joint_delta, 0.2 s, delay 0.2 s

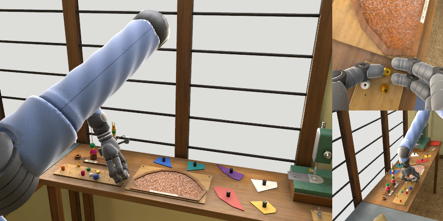R joints 119 20 -137 115 -74 13 -23, 658 -258 816, -8 -44 -90, -96 -21 18, 12, tips 0 -18 158, 15 16 160, -15 18 160. Torso joints 572. Camera -345 -691 1493, 91 24 -33, 25 -97 1

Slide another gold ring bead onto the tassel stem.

R499499500499500499501490t500503500i500492500m500497501
